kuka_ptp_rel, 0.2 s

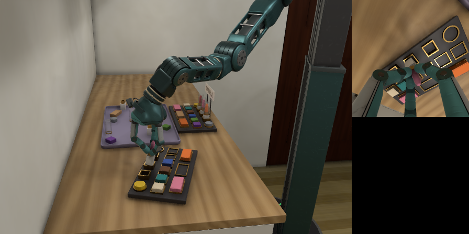R joints -63 48 48 -24 -63 -142, 385 517 78, 1 0 -100, -87 -49 -1, 8, tips 0 -6 149, 15 9 153, -12 7 151. Torso joints 662. Base. Camera 90 1280 510, 25 -89 -37, -96 -28 2

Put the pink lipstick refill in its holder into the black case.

PTP_REL {A1 -0.06, A2 -0.26, A3 0.63, A4 0.01, A5 -0.32, A6 -0.10}
GRIP(11.8)
SET_thumb({thumb_x 0.0, thumb_y -1.4, thumb_z 0.5})
SET_index({index_x 1.7, index_y 1.6, index_z 0.1})
SET_middle({middle_x -2.6, middle_y 1.3, middle_z 0.8})
